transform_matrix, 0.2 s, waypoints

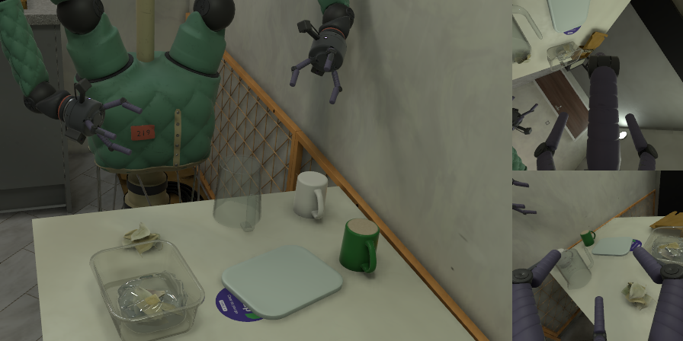R 455 -127 228, 67 73 -13, 73 -63 25, 102. L 522 284 346, 75 -52 -41, 62 77 16, 102. Camera 1793 -345 867, -82 32 -47, 33 94 8
right matrix: -0.099 0.732 0.674 0.455 0.265 -0.634 0.727 -0.127 0.959 0.250 -0.131 0.228; gripper: 0.102
left matrix: -0.237 0.616 0.752 0.522 0.370 0.773 -0.516 0.284 -0.898 0.156 -0.411 0.346; gripper: 0.102

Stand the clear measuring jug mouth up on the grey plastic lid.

right matrix: -0.100 0.732 0.674 0.455 0.264 -0.633 0.727 -0.127 0.959 0.251 -0.130 0.228
left matrix: -0.472 0.596 0.650 0.569 0.420 0.800 -0.428 0.299 -0.775 0.072 -0.628 0.299
